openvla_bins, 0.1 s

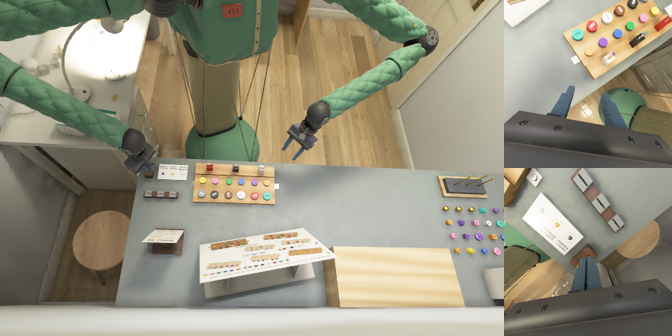R -418 0 1129, -10 42 90, -50 76 -41, 2. L 157 -63 1181, -43 65 63, -69 -68 24, 49. Base. Camera 1143, 10 -42 -90

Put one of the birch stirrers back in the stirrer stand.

128 129 129 128 128 128 10 128 128 128 128 128 128 114 128 128 128
